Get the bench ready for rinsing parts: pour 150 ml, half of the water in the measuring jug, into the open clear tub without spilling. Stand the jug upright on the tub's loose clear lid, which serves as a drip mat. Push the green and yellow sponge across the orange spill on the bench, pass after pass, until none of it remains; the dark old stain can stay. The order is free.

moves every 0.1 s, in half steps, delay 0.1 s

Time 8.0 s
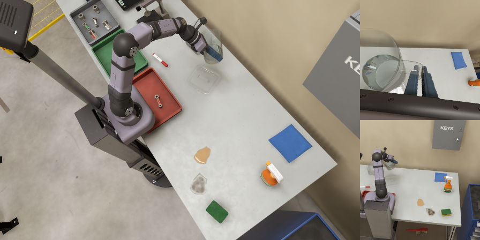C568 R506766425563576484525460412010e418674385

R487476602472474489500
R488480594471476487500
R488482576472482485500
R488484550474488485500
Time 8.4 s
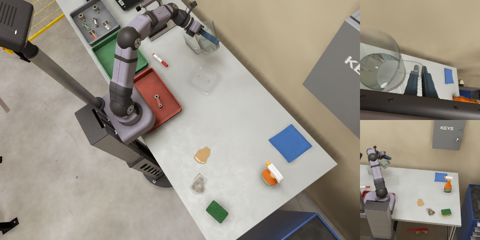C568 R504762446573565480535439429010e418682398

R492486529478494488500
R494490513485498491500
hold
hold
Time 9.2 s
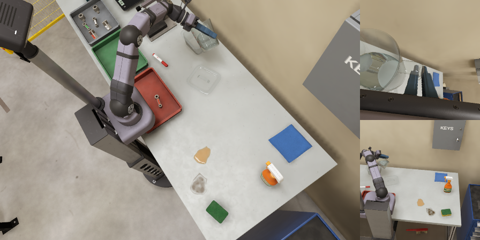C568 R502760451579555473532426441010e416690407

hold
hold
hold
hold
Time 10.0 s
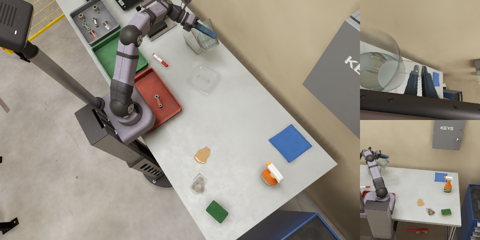C568 R502760451579555473532426441010e416690407

hold
hold
R497496502497500499500
R493496504493502497500
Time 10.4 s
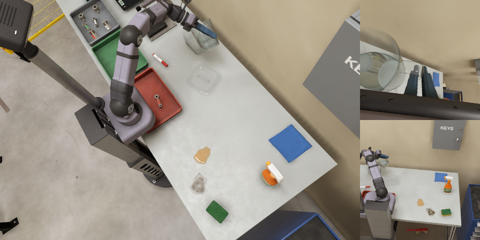C568 R502760451579555472532425442010e416691408

R493496507489502493500
R493496511486500492500
R493494511486500492500
R493492511488500491500
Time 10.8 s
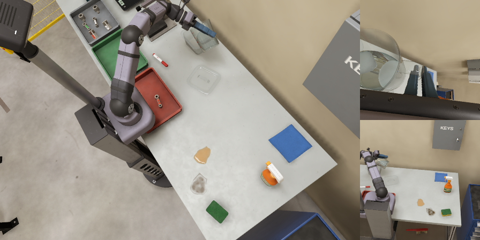C568 R501760453581548467528419449010e416695411

R493492511489500493500
R495492510489500493500
R494492509490498495500
R492492510490498495500
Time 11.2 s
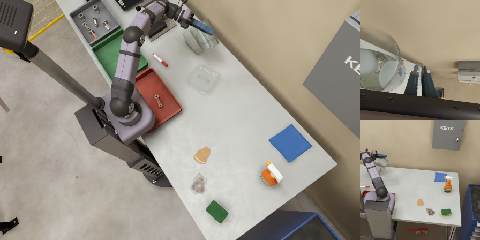C568 R500758455583540462523413457010e415701415

R494490509492500495500
R495492508492500495500
R497492507493500497500
R496492505495500496500
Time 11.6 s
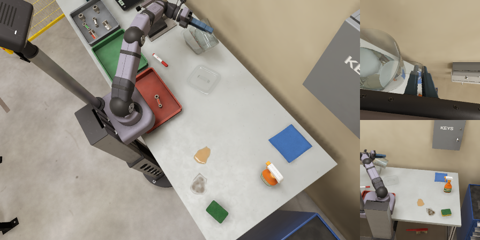C568 R499757457585535460520409463010e414705418

R496492505496500498500
R496496505496500498500
R498496504
R498496501499500498500
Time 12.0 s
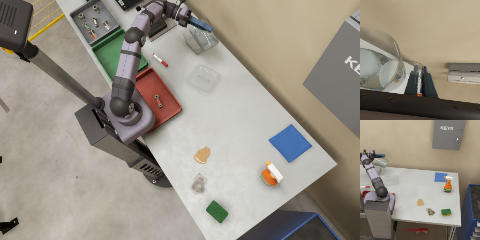C568 R498756458586532459518408466010e414707419

R498496501497500499500
hold
R498498501
hold
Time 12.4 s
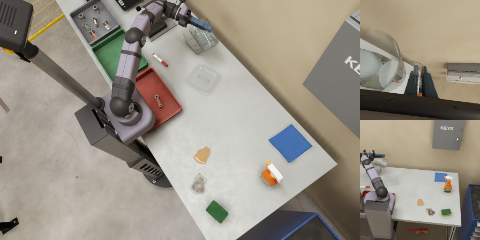C568 R498756459586531459518407468010e414708420

R500496500499500498500
hold
R498498501
hold
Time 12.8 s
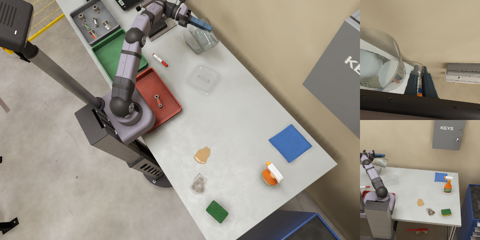C568 R498755459586530458517407468010e414709420

hold
hold
hold
hold
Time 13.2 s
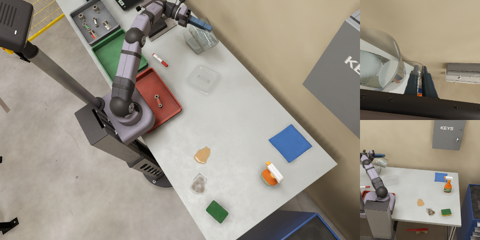C568 R498755459586530458517407468010e414709420

hold
hold
hold
hold
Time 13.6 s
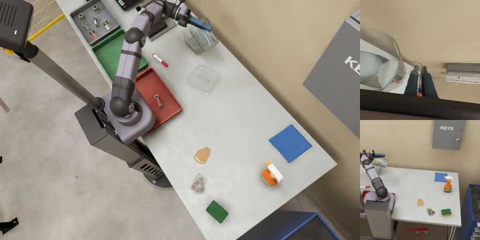C568 R498755459586530458517407468010e414709420

hold
hold
hold
hold
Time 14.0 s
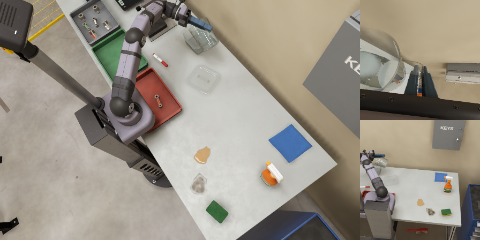C568 R498755459586530458517407468010e414709420

hold
hold
hold
hold
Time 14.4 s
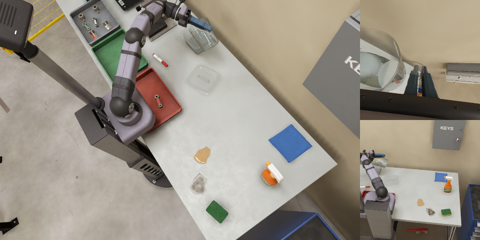C568 R498755459586530458517407468010e414709420

R501500497503500501500
R504506491509500504500
R508512483517500508500
R511514479522500512500
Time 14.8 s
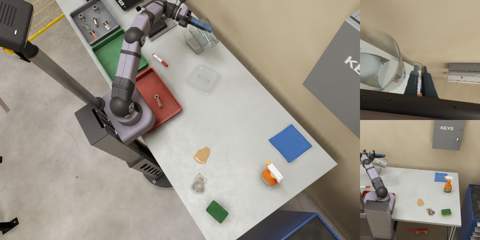C568 R499756458585533460519409464010e414707419

R510514478524500516500
R511512477528500518500
R512510474533502520500
R512510469539504521500
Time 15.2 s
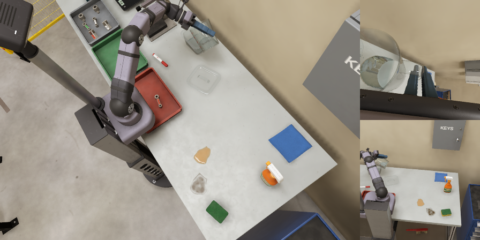C568 R501760453581550468529420447010e415696412

R508512467541504522500
R498518459543510520500
R489522451543516520500
R481528446542520519500
